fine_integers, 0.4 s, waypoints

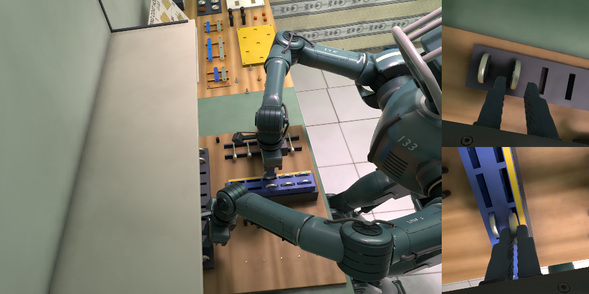R 431 -20 134, 1 0 -100, 0 -100 0, 6. L 629 139 81, 42 -1 -91, -1 -100 0, 22. Base. Camera 522 566 969, 4 -64 -77, -99 7 -11
43135,-1995,13439,-31377,64,-89,648,62903,13879,8079,30628,-121,6773,2248,0,0,0

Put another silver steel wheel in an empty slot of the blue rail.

43176,-2018,10731,-31371,51,-88,47,63709,13870,6205,30592,-102,6756,2248,-2,1,0
